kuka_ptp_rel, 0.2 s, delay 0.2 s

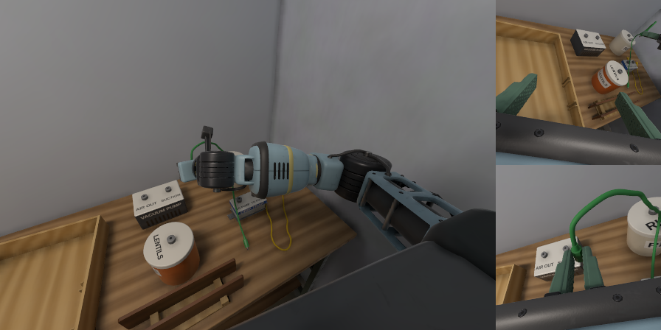R joints 79 25 -79 106 -158 73 78, 562 -31 270, 82 21 -53, 17 -98 -13, 13. L joints -25 37 65 135 -81 80 -9, 270 433 308, 73 -46 -51, -36 -89 30, 110. Torso joints 520. Base. Head -20 39. Camera 88 -30 635, 73 -27 -63, -34 -94 0

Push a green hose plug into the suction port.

R: PTP_REL {A1 2.05, A2 -7.57, A3 -7.35, A4 -12.33, A5 -1.37, A6 -5.69, A7 3.60}
R: GRIP(0.0)
L: PTP_REL {A1 0.03, A2 0.00, A3 0.06, A4 -0.02, A5 0.05, A6 0.02, A7 -0.02}
